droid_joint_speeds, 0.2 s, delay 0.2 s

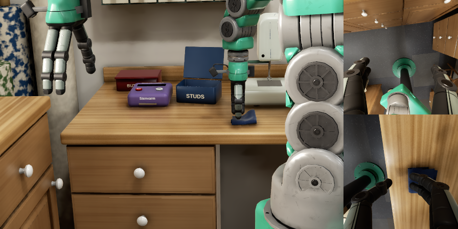R joints -22 18 6 15 -6 23 46, 699 -40 52, -5 3 -100, 85 -53 -5, 36, tips 0 -27 146, 12 26 147, -12 26 147. L joints 42 2 6 23 -12 27 97, 335 536 310, 0 0 -100, 75 -67 0, 126, tips 0 75 145, 12 -74 147, -12 -74 147. Camera -598 789 530, 86 -41 -30, -44 -90 -4

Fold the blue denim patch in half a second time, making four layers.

[0.04, 0.03, 0.00, -0.03, -0.03, 0.00, 0.05, 0.55, 0.000, -0.042, 0.000, 0.000, 0.042, 0.000, 0.000, 0.042, 0.000, 0.00, 0.00, 0.00, 0.00, 0.00, 0.00, 0.00, 0.00, 0.000, 0.000, 0.000, 0.000, 0.000, 0.000, 0.000, 0.000, 0.000]
